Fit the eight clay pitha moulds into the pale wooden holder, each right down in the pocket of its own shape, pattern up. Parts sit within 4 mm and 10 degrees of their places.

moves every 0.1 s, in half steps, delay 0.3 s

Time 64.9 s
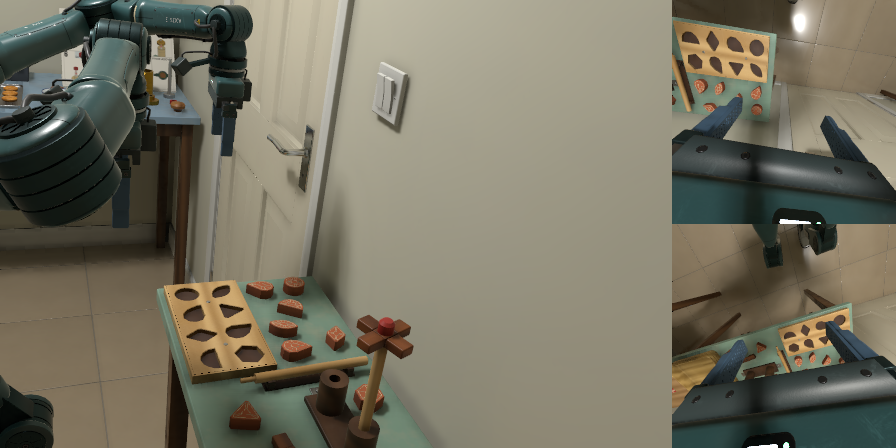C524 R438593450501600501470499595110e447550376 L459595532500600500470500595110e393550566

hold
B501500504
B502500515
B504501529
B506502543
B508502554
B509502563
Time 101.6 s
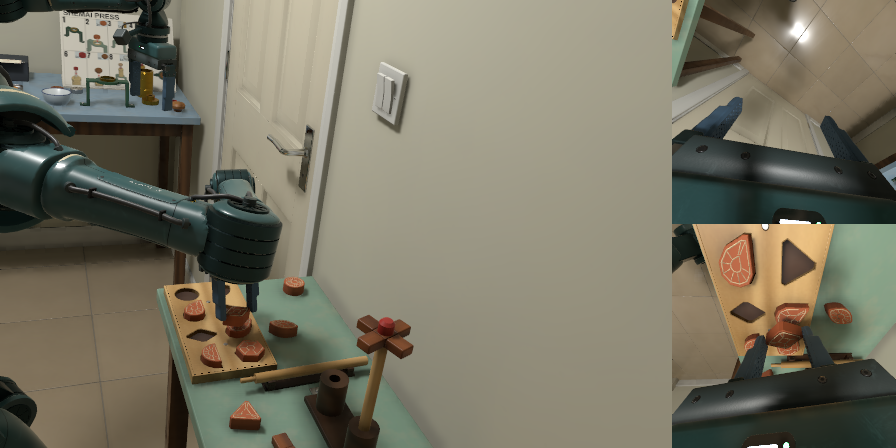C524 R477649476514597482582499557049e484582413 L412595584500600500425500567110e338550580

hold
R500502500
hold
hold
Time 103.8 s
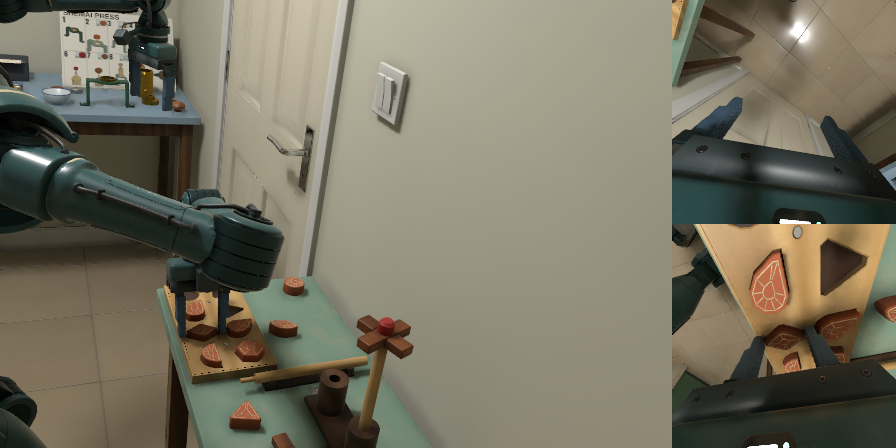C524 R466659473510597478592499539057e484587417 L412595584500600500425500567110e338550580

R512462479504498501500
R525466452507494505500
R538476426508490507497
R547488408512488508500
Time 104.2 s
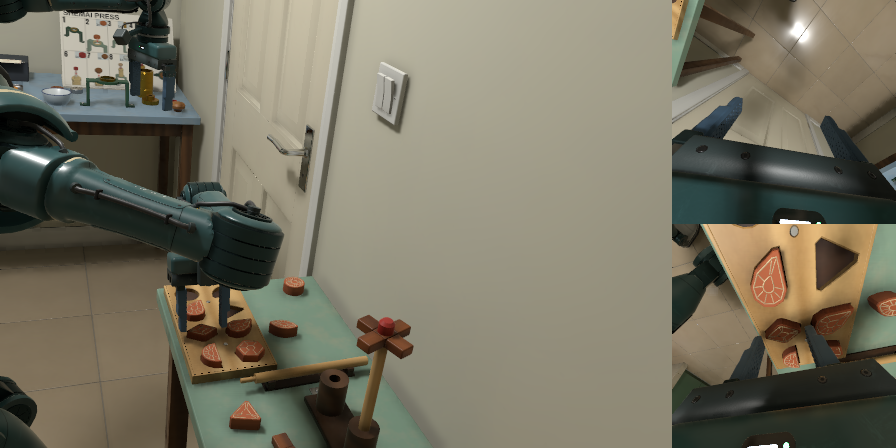C524 R467654473510597479592499539057e484585415 L412595584500600500425500567110e338550580

R552496399514488509500
R553500396514486509500
R554504398514486507500
R549512407513488506500e424484431
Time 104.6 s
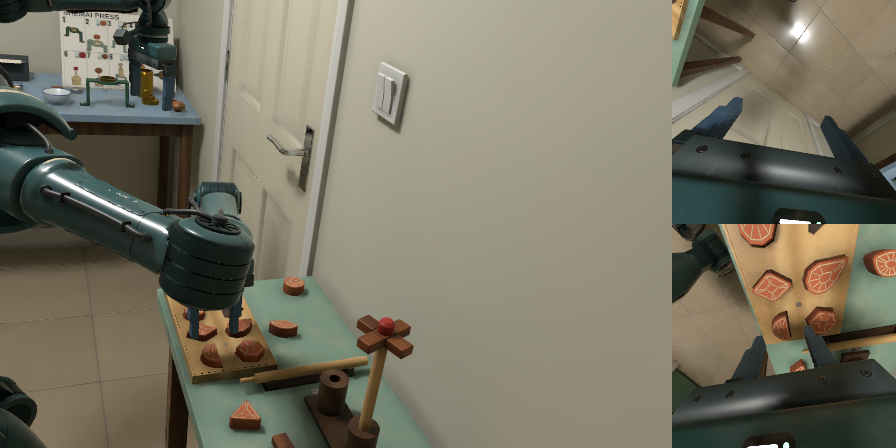C524 R474649458507599486589500545054e475580392 L412595584500600500426500567110e338550580

R542518421509490503500e440492452
R528518448506492502500
R514516473
R505510491502498501500
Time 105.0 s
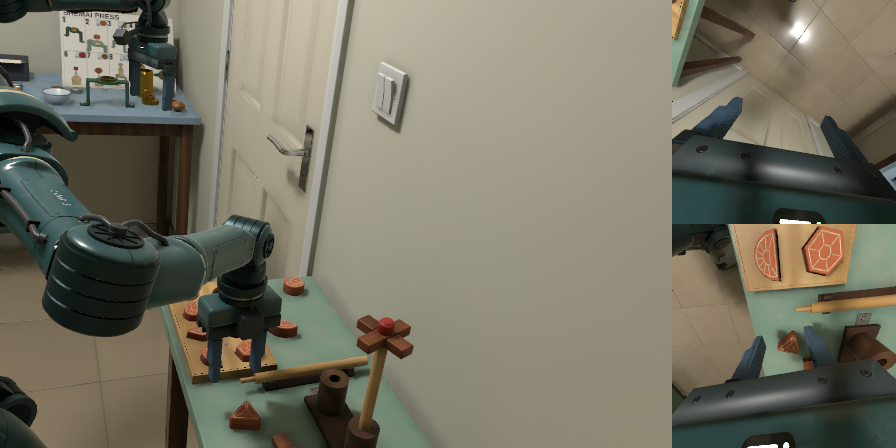C524 R486650436502600497585500553054e456575371 L412594584500600500426500567110e338550580

hold
hold
R500500500
hold
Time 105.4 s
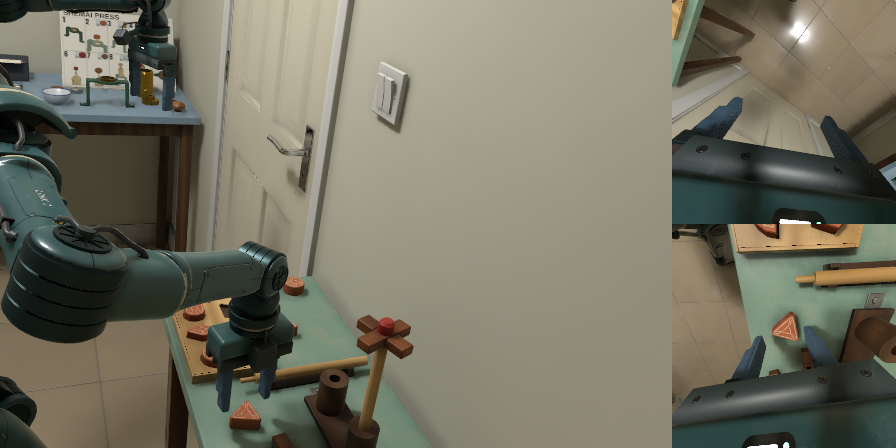C524 R490653428501600500583499556054e451574368 L412595584500600500425500567110e338550580

hold
R500516500
R501530498498500499500
R501532498
R500528500500500500479
R500518500
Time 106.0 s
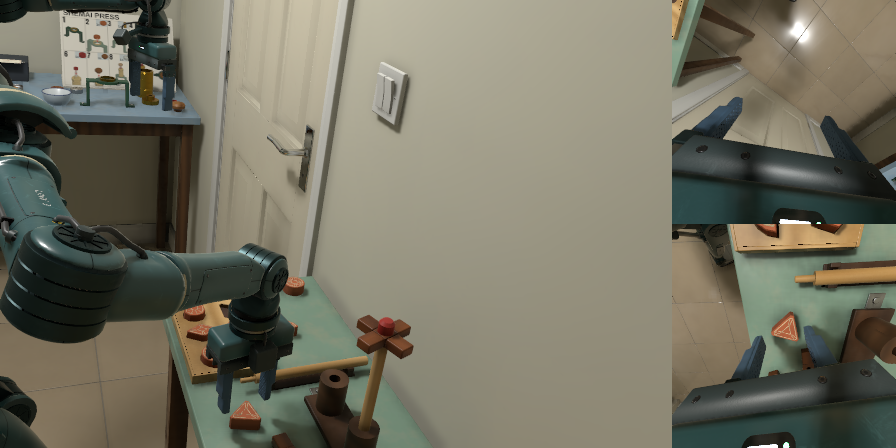C524 R490655428501600501583499556054e452574368 L412594584500600500425500567110e338550580

R500508500
hold
hold
R500490500
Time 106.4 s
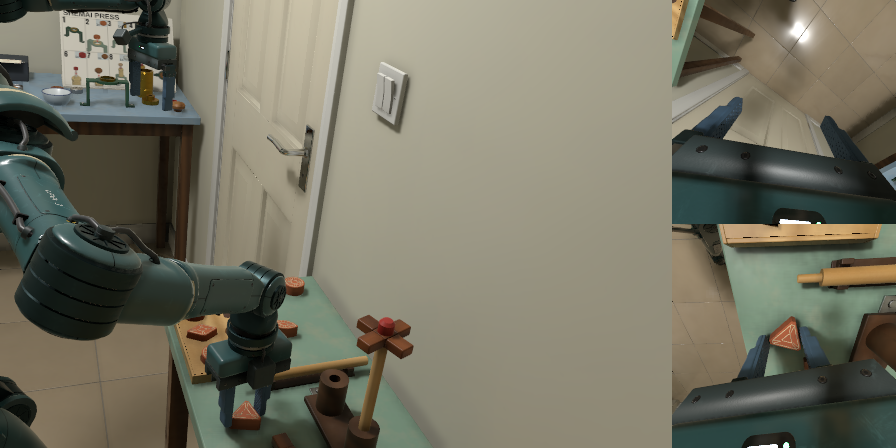C524 R490660428501600500583499557039e454574370 L412594584500600500426500567110e338550580

R499478502
R497464509500496500500
R494454523500490500500
R487456555500480500500
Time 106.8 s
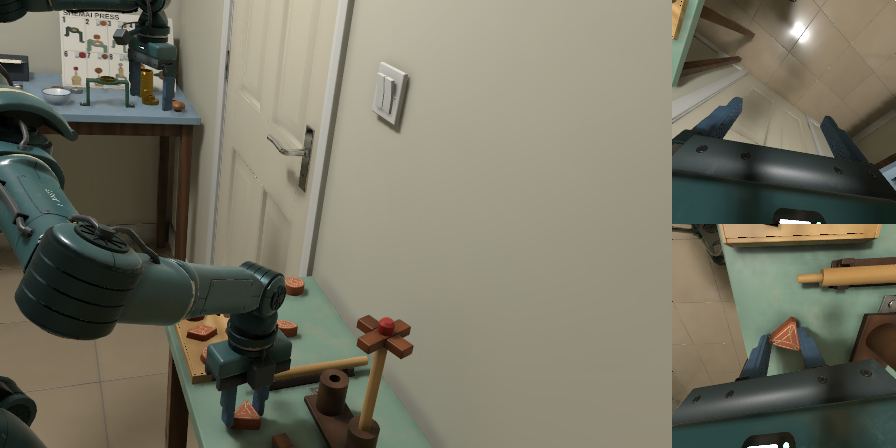C524 R490660428501600500583499556038e454574370 L412595584500600500426500567110e338550580

R481466585500470500500
R476482606500460500500
R474494618500456500500
R473500622500456500500
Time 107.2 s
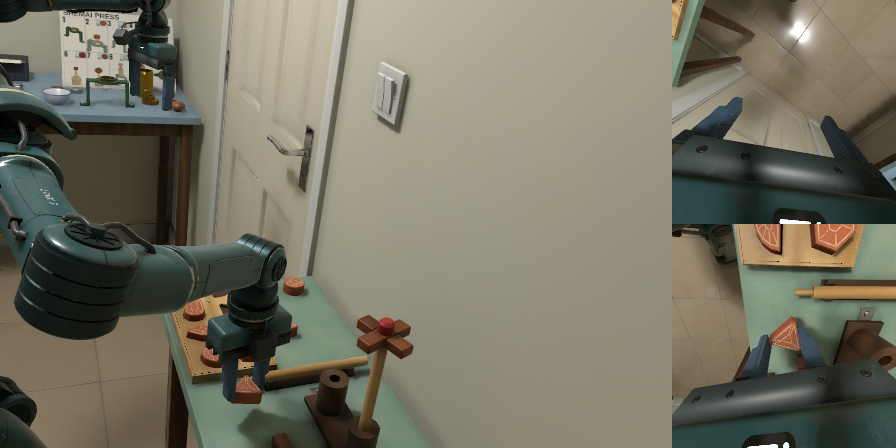C524 R488651434501600500578499563038e455574370 L412594584500600500426500567110e338550580

R473500622500456500500
R471502621500456500500e565516611
R471504619502456501500e553512616
R475508610502460501500e540508611
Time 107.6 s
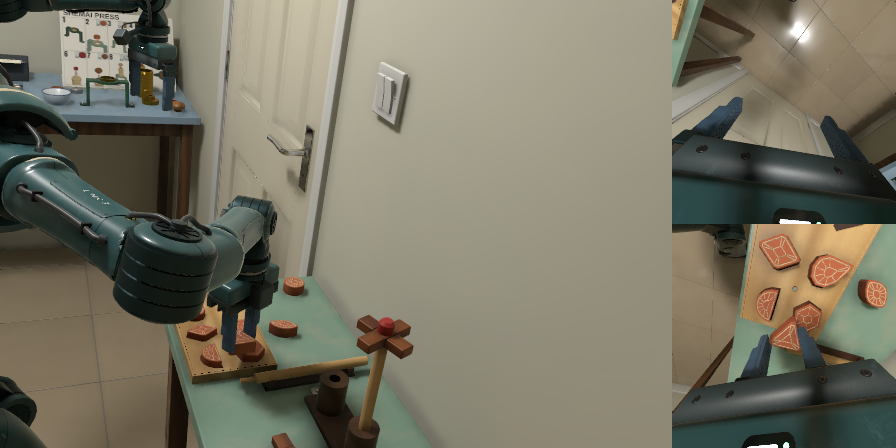C524 R483649459501600500554500584038e471578387 L412594584500600500425500567110e338550580

R479516592502466501500
R485516561502478501500
R491514531500488500500
R499508510
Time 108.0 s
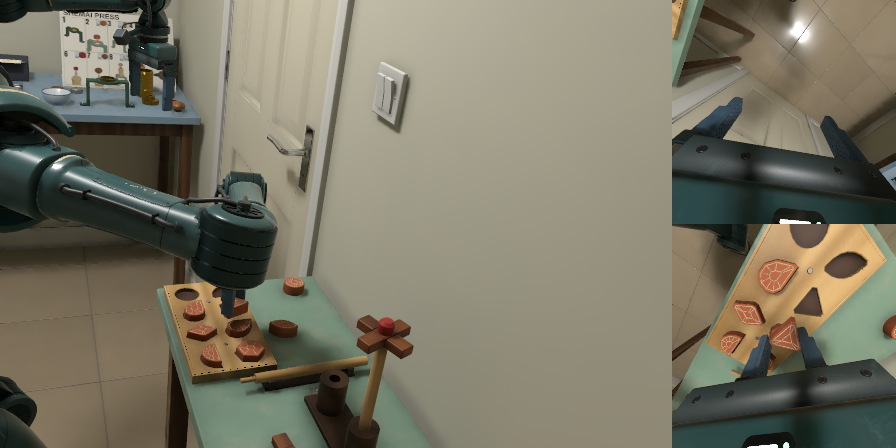C524 R477650485501600500524500597038e483581412 L412595584500600500426500567110e338550580

R499504502
hold
hold
hold
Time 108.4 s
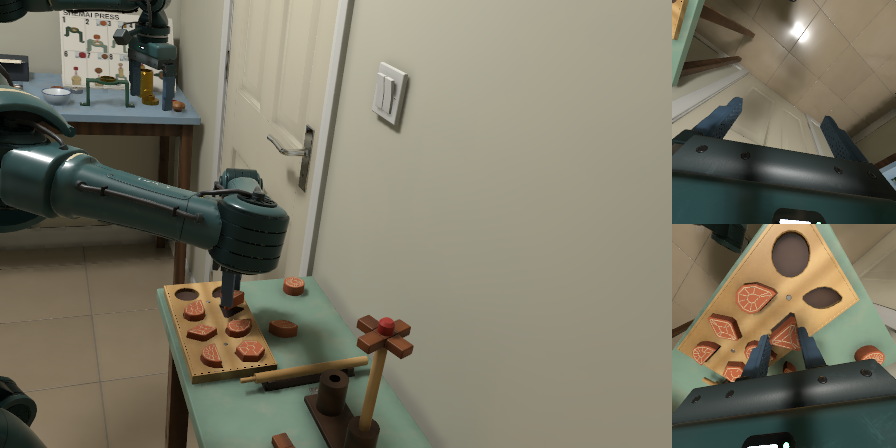C524 R475653494501600500513500599038e485583421 L412594584500600500426500567110e338550580

R503506499
R503512499
R501516498
R500518500
R500518500
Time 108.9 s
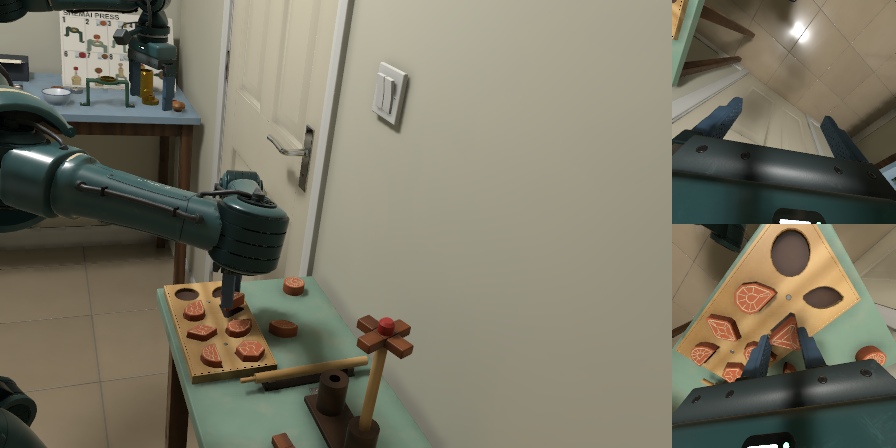C524 R475654494501600500513500599038e485583421 L412595584500600500426500567110e338550580

R500514500
R500510500
R500508500
hold
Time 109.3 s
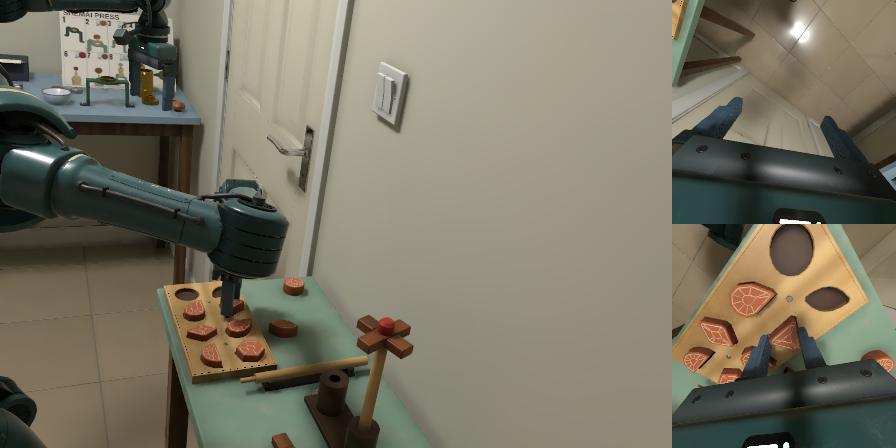C524 R475658494501600500513500599038e485585422 L412595584500600500425500567110e338550580

R500504500501500498500
hold
R500504500500500500500
hold
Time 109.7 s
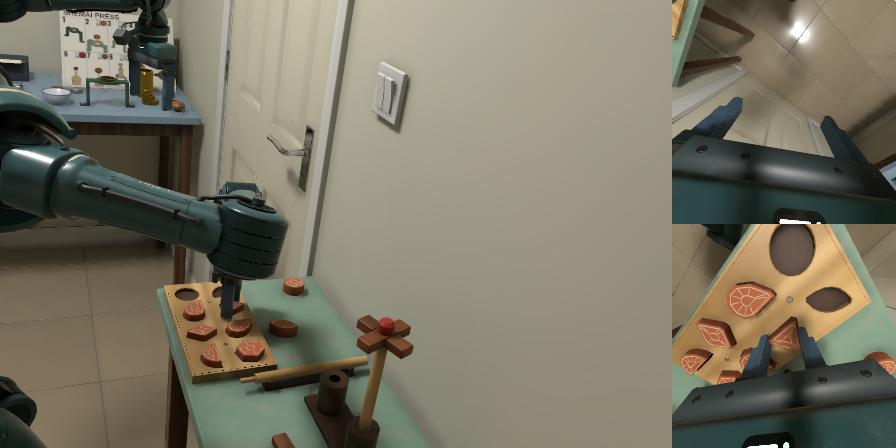C524 R475658494501600500513500599038e485585422 L412594584500600500426500567110e338550580

R500504500500500500510
R500504500500500500508
hold
hold
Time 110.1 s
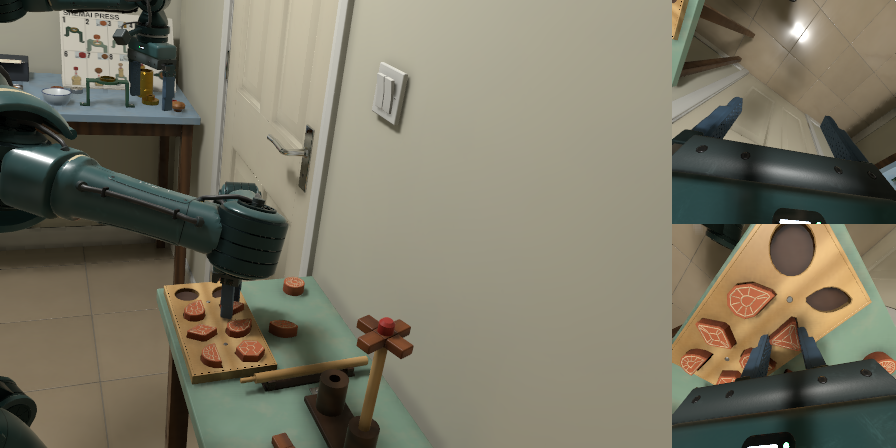C524 R475658494501600500513499599038e485585422 L412595584500600500426500567110e338550580

R499498502
R499488502
R502478501
R512466496
R528460493500502500497
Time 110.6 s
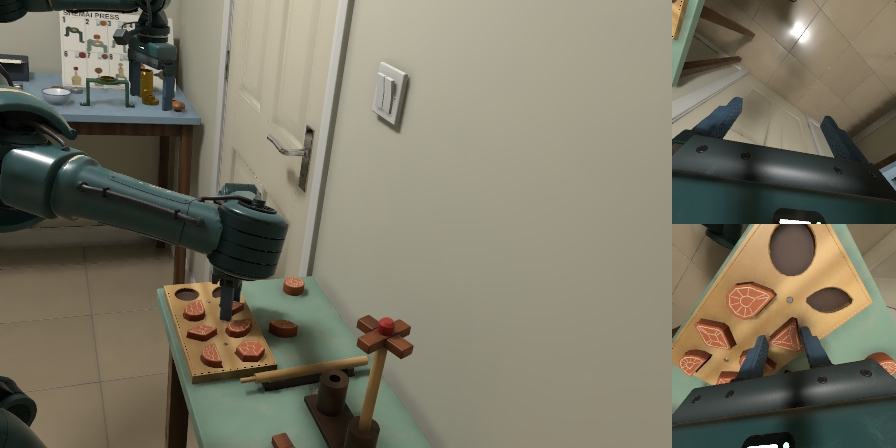C524 R475659494501600500513500599046e485585422 L412594584500600500425500567110e338550580

R555466487500504500500
R581480481500506500500
R592498479500506500500
R585514481500506500500
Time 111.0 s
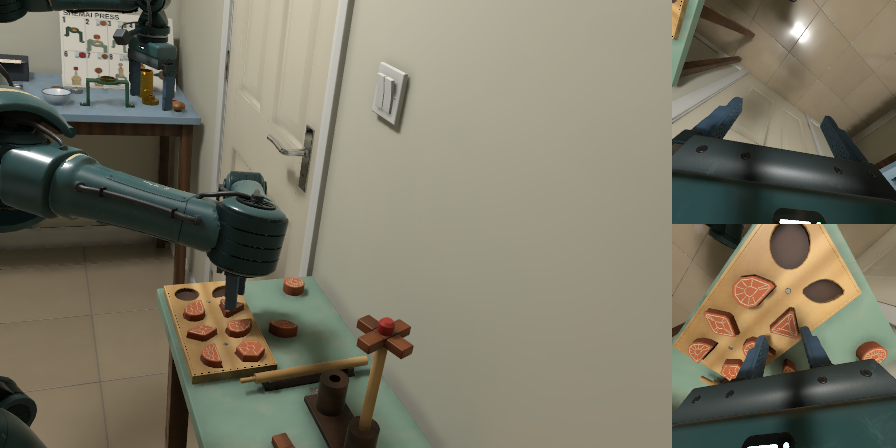C524 R478652493501600501513499599046e485583420 L412594584500600500426500567110e338550580

R560518487
R532516492
R512510496
R503504499
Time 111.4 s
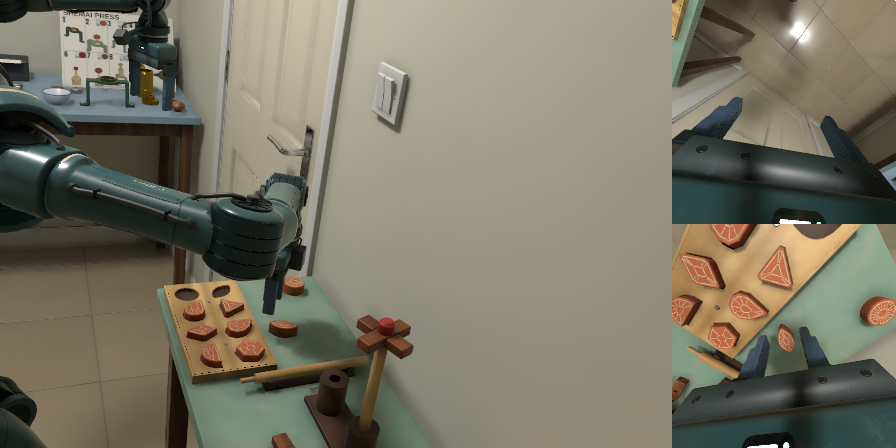C524 R496651489500600501518499598043e484582416 L412594584500600500426500567110e338550580

hold
hold
hold
R499516502
R500530500498502499500
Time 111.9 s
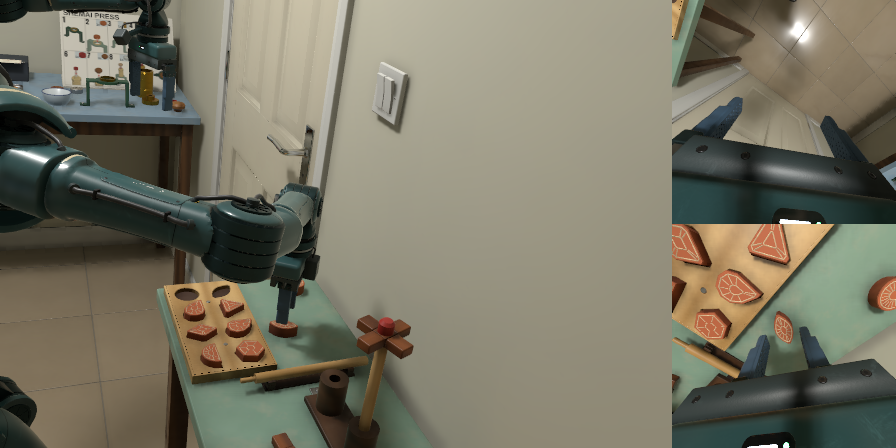C524 R500653488501600501518499598043e484583416 L412595584500600500425500567110e338550580

R501532498
R500528500500500500478
R500520500
R500508500
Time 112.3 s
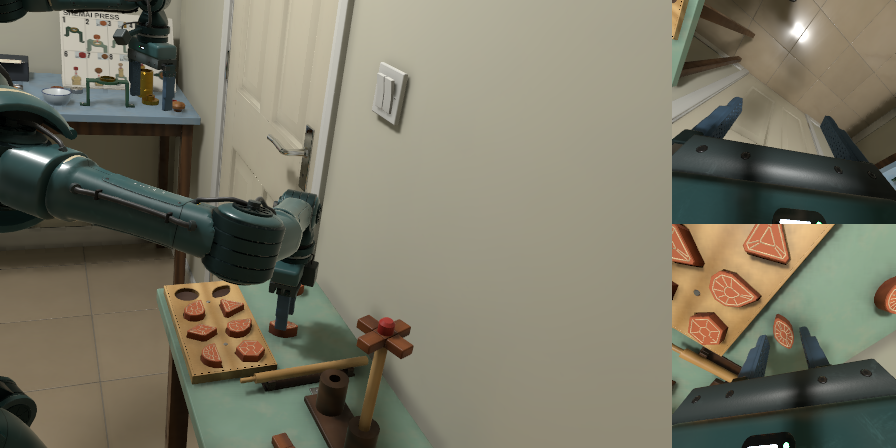C524 R500657488501600500519500598043e484584417 L412595584500600500425500567110e338550580

hold
hold
hold
hold
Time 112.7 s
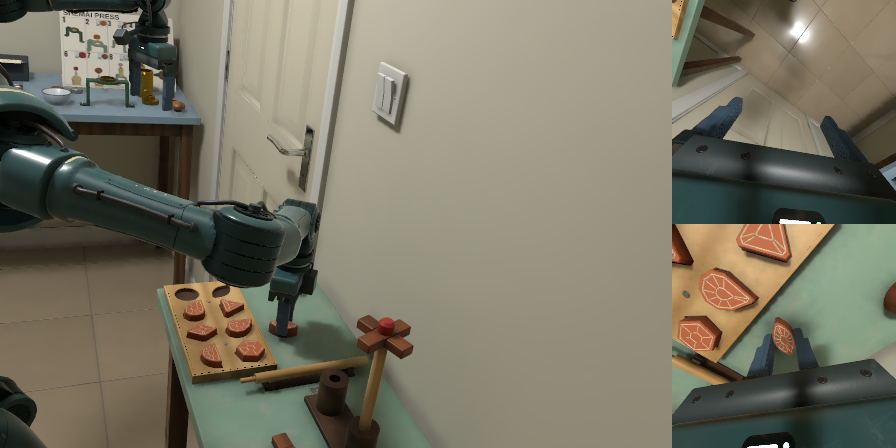C524 R500660488501600500519500598027e484585417 L412594584500600500426500567110e338550580

R500490500
R499478502
R494464504500494500500
R486456510500484500500e502482501
R469458523500466500500e504478512
R452466536500446500500e505490523
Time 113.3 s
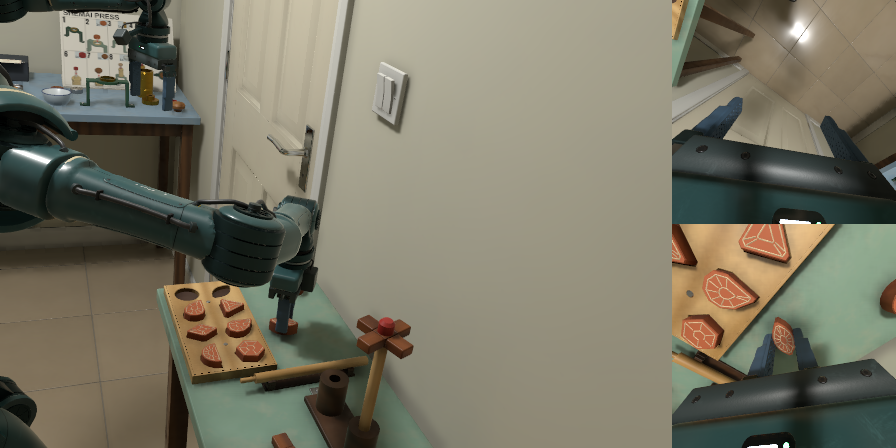C524 R500658488501600500519500598027e484585417 L412595584500600500426500567110e338550580

R436480545500430500500e507494536
R427494551499420502500e506502549
R424498554499416502500e505506553
R425502552500418500500e503504558
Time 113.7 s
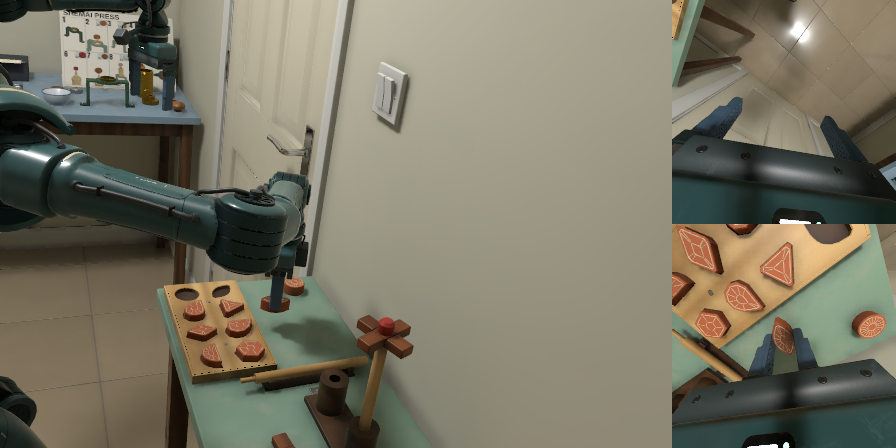C524 R493649493501600500493500600027e485581419 L412594584500600500426500567110e338550580

R433510547500426500500e501504558
R444516540502438501500
R464516526502460501500
R481514512500480500500
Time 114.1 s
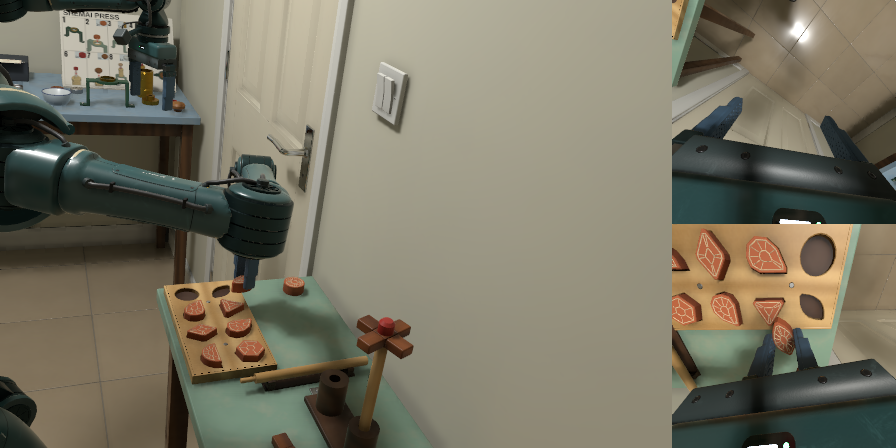C524 R477649504501600500436500577027e486582431 L412595584500600500426500567110e338550580

R492510504500492500500
hold
R500500500
hold
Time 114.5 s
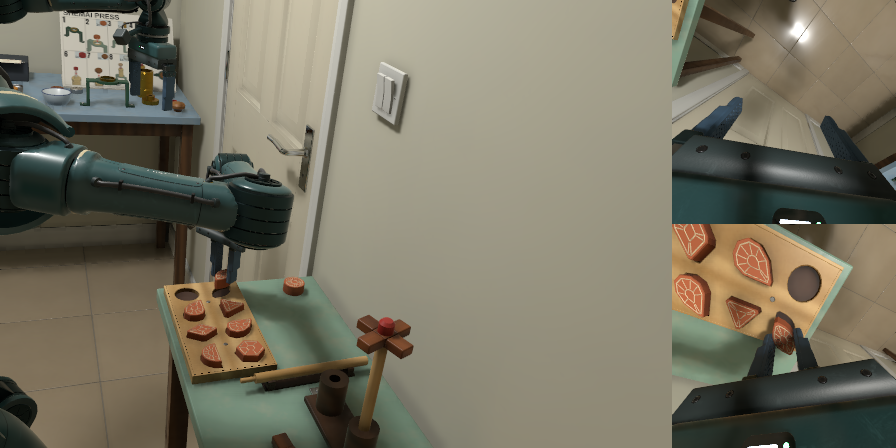C524 R468652511501600501414500552027e486583439 L412594584500600500426500567110e338550580

hold
R502506501
R503512499499500502500
R501516498
R500518500
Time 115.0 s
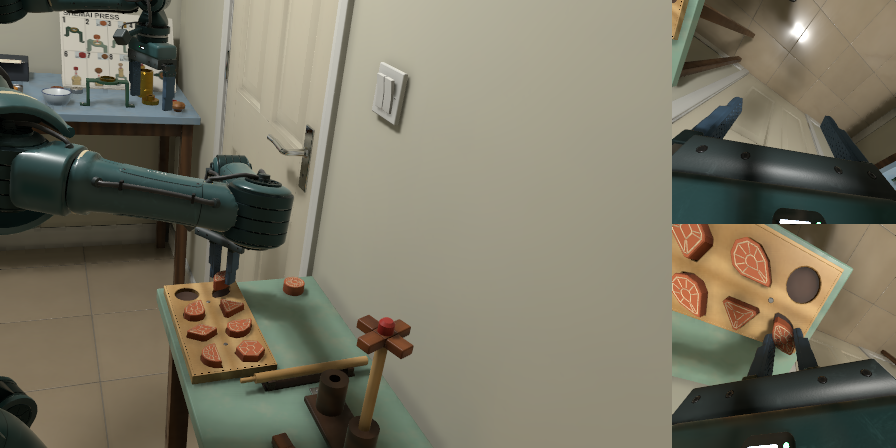C524 R468653511501600501414500551027e486584439 L412595584500600500426500567110e338550580

R500518500
R500516500
R500512500
R500506500
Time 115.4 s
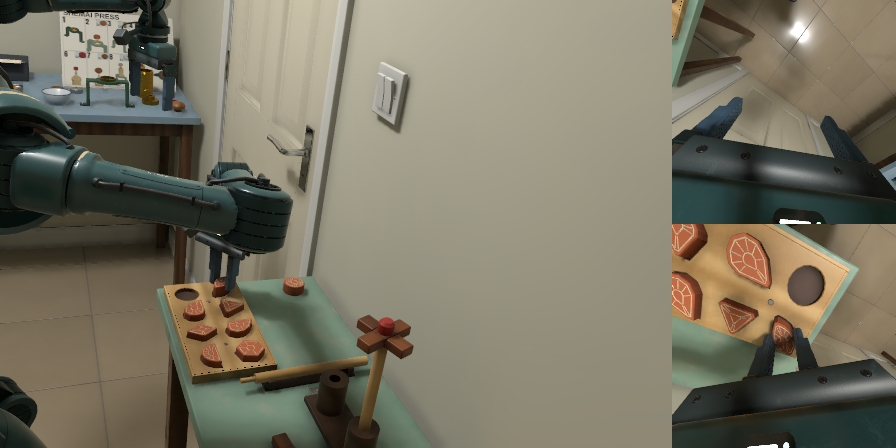C524 R468657511500600500414500551027e486585439 L412595584500600500426500567110e338550580

R498502499
hold
hold
R500502500
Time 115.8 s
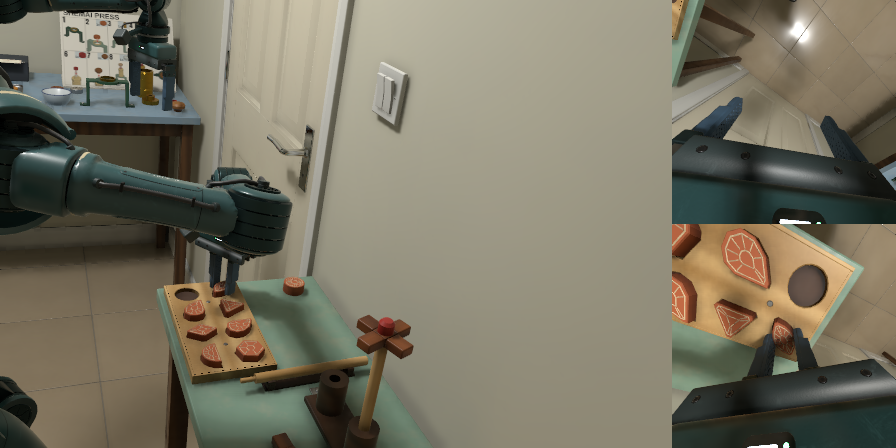C524 R468658511500600501414500551027e485586439 L412594584500600500426500567110e338550580

R500502500500500500510
R500502500500500500508
hold
hold
hold
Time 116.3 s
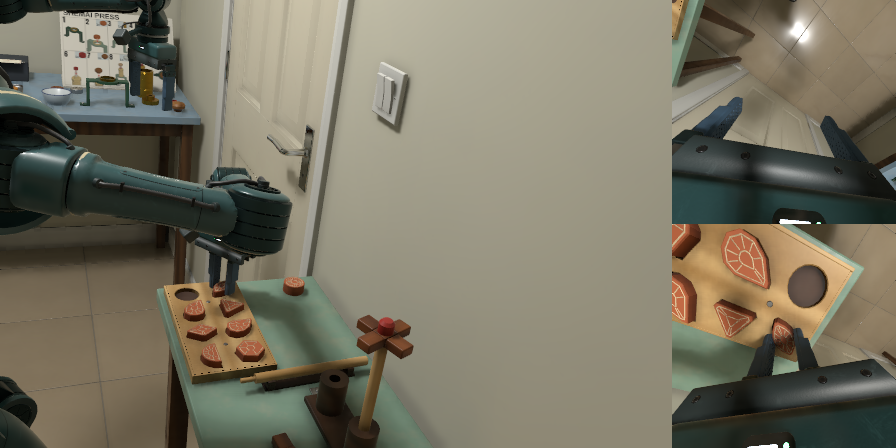C524 R468659511500600501414500551032e485586439 L412595584500600500426500567110e338550580

R500490500
R502478501500502500500
R509466505500506500500
R521460512500514500524
R549466523500532500500
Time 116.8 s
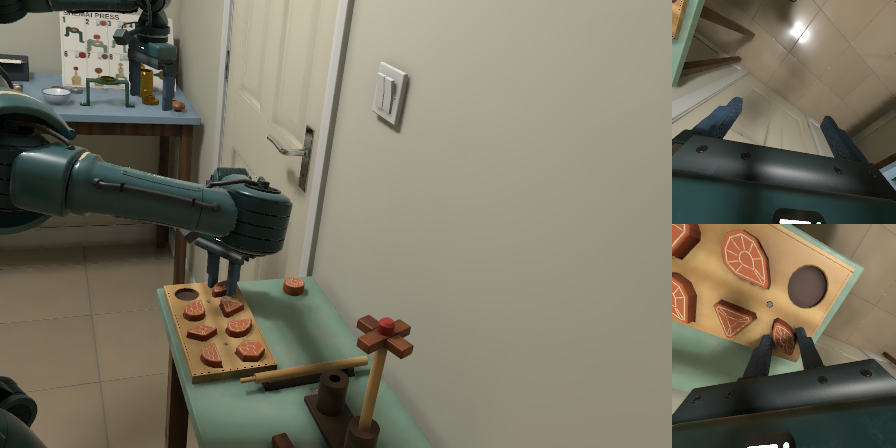C524 R468658511500600501414500551035e485586439 L412595584500600500426500567110e338550580

R575474534500550500500
R595486543500562500500
R603500546500568500500
R594512545501562498500
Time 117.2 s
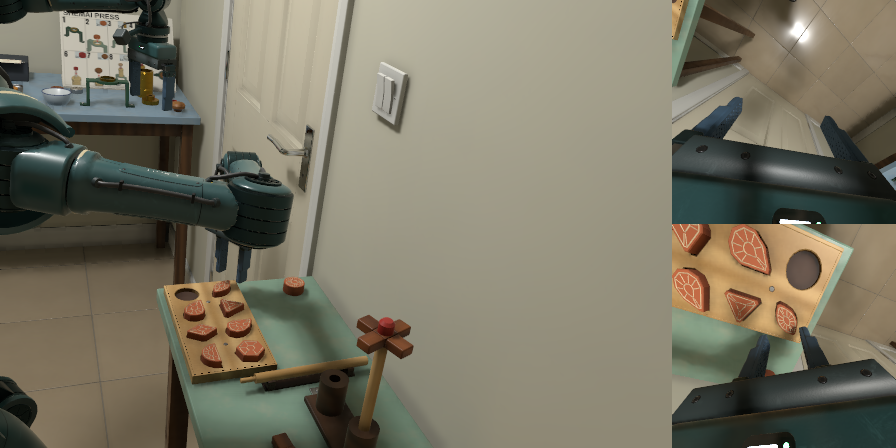C524 R474650513500600501421500562047e486583440 L412594584500600500426500567110e338550580

R580518538501552498500
R553518525501536498500
R528516512501520498500
R511510504
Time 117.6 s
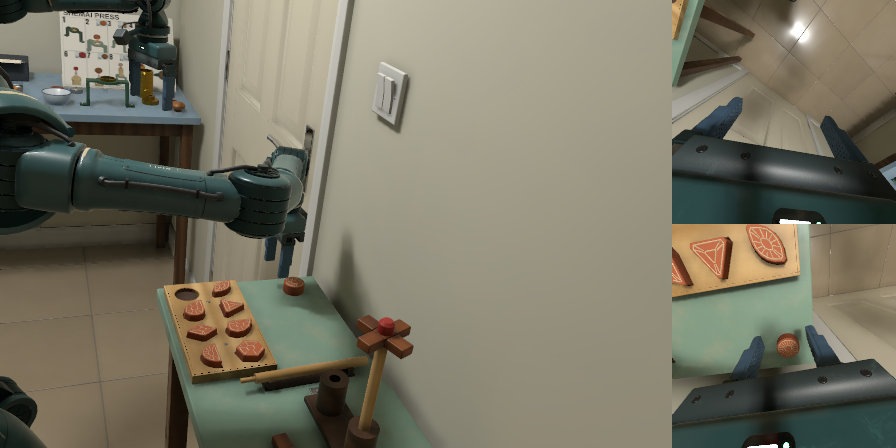C524 R495650523500600500459500591059e484584449 L412595584500600500426500567110e338550580

hold
R500502500
hold
hold
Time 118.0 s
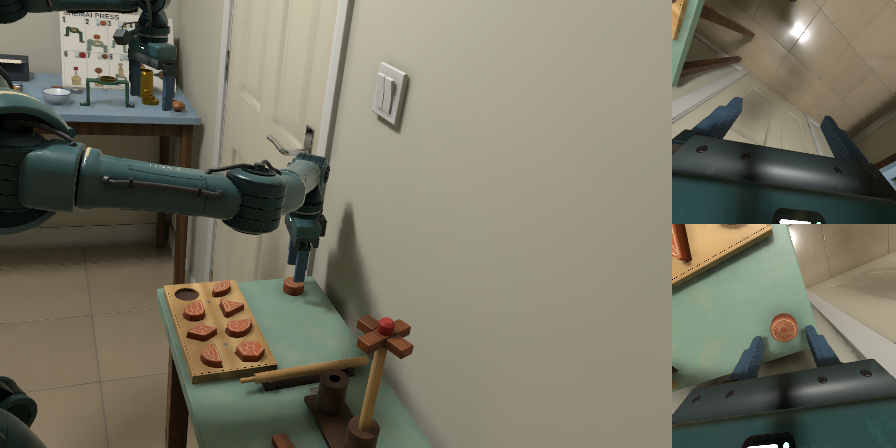C524 R502653526500600500476500597059e483586454 L412594584500600500426500567110e338550580

hold
R500516500
R500530500
R500534500
R500530500500500500478
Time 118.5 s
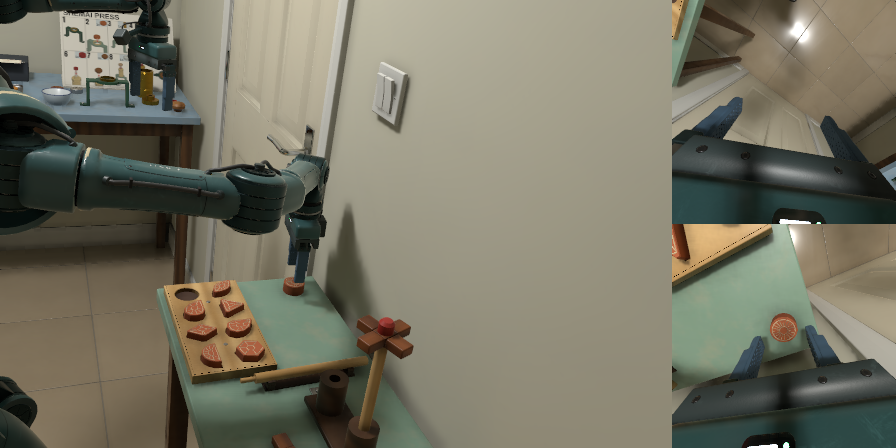C524 R502653526500600501476500597059e483586454 L412595584500600500426500567110e338550580

R500520500
hold
hold
hold
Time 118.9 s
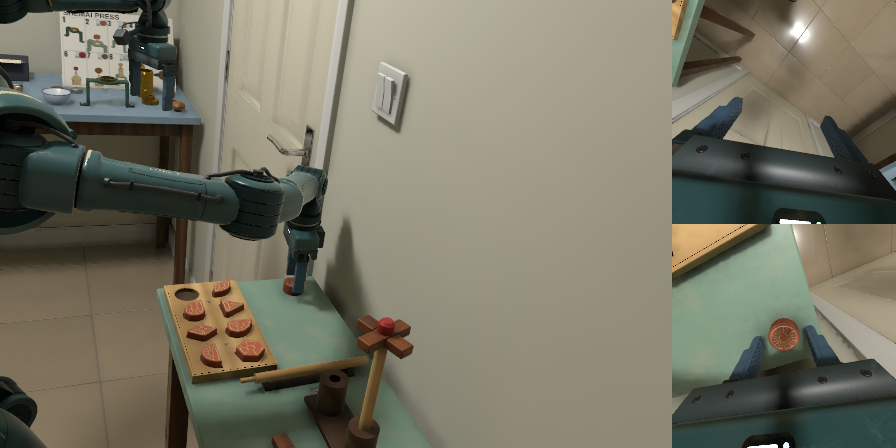C524 R502660526500600500476500597057e482589455 L412595584500600500426500567110e338550580

hold
hold
R500490500
R498476499
R491462497e506474489
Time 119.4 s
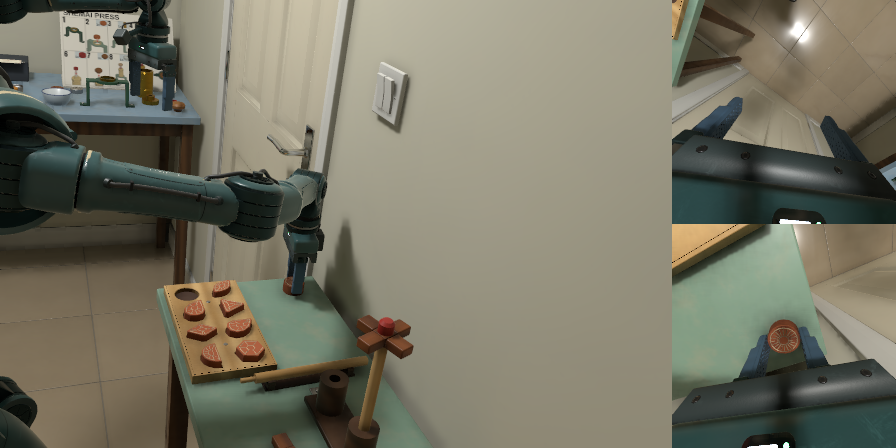C524 R502661526500600501476500597041e482590455 L412595584500600500426500567110e338550580

R478454490
R449458476
R419466464
R399480455
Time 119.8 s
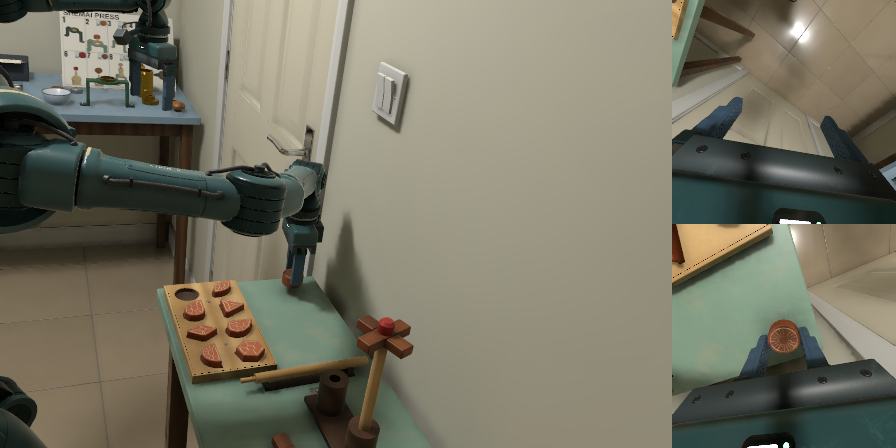C524 R501654526501600501476499597041e483587454 L412594584500600500426500567110e338550580

R389494449
R385502447
R387504448
R396510451
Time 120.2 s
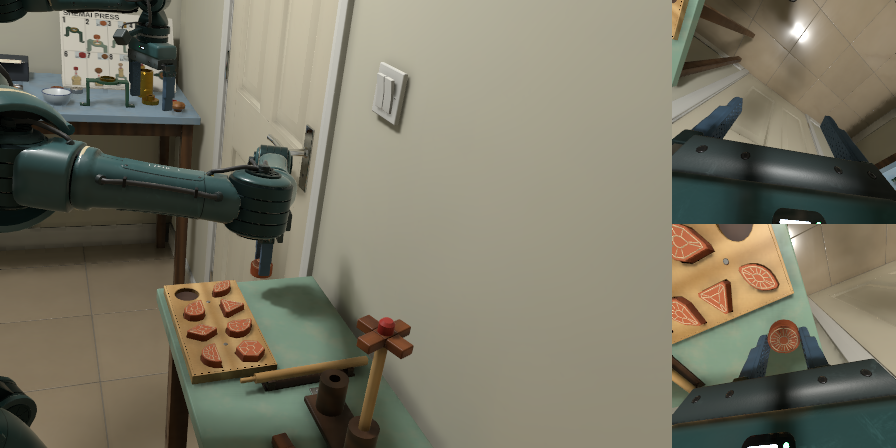C524 R483648518501600501476499597041e485582444 L412595584500600500425500567110e338550580

R411518458
R440518473
R469514487499500502500
R489510496
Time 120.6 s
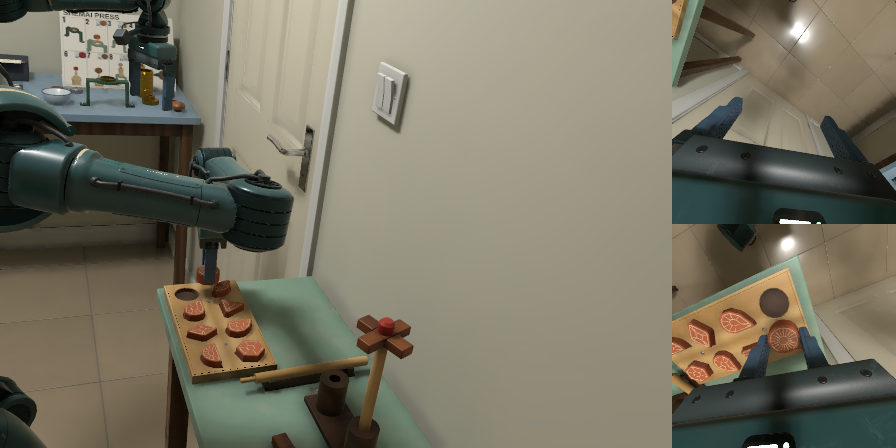C524 R459650507501600501476499597041e486583437 L412594584500600500425500567110e338550580

R496506499
hold
hold
hold
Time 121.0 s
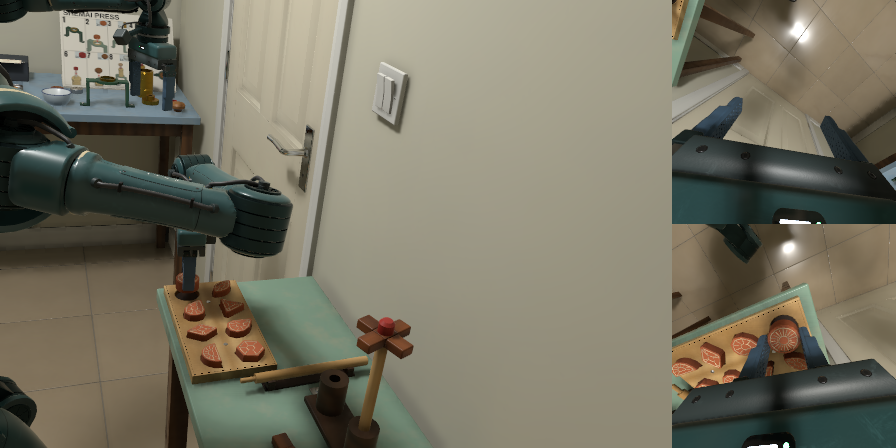C524 R453653504501600501476500597041e486586437 L412595584500600500425500567110e338550580

R500506500
R500512500
R500516500e499502504
R502516501e499502504
R502516501e499504504
R500516500
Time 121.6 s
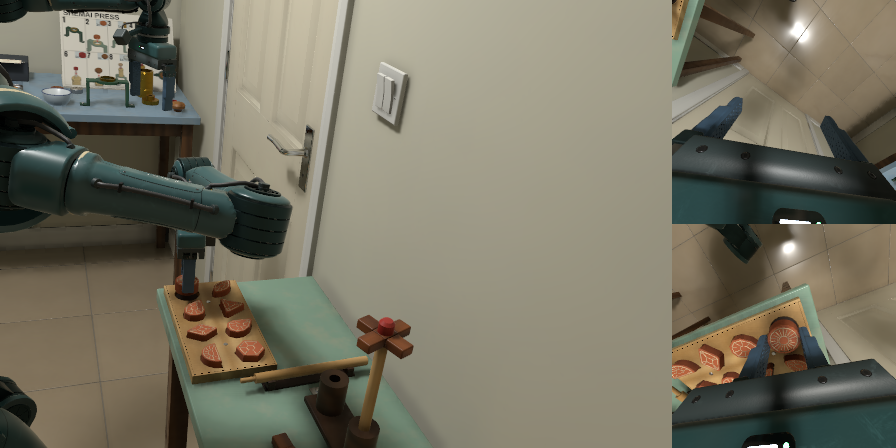C524 R453654504501600501476500597041e485586437 L412595584500600500426500567110e338550580

R500512500
R500508500
hold
hold
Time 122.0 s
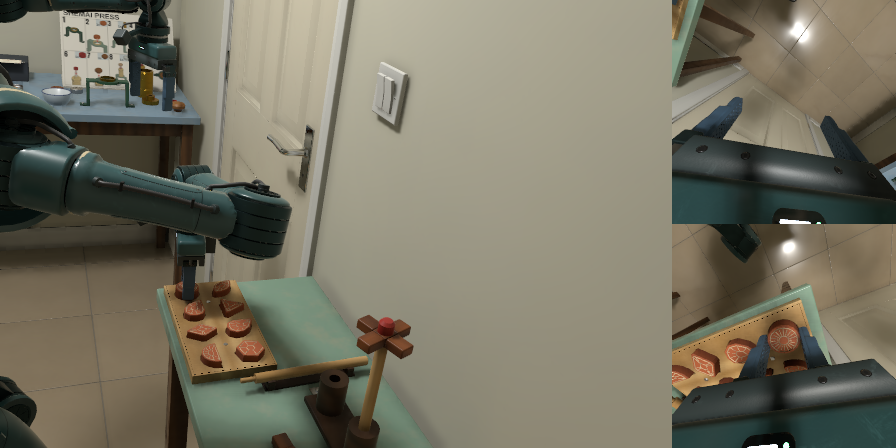C524 R453658504501600501476500597041e485587438 L412595584500600500425500567110e338550580

R500504500500500500510
R500504500500500500508
hold
hold
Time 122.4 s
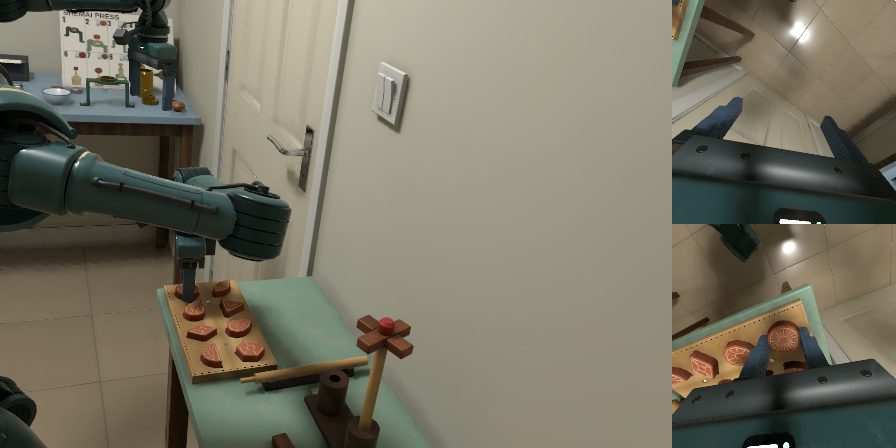C524 R453659504501600501476500597042e485587438 L412594584500600500426500567110e338550580

R500496500
R500488500
R500476500
R498458499
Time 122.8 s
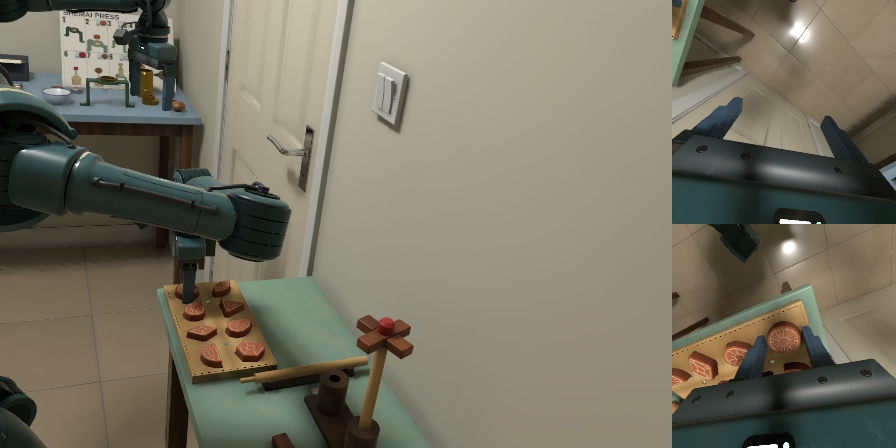C524 R453659504501600500476500597049e485588438 L412595584500600500426500567110e338550580

R496442499500502500540
R483430494500502500540
R465424486500500500540
R443424476500500500540
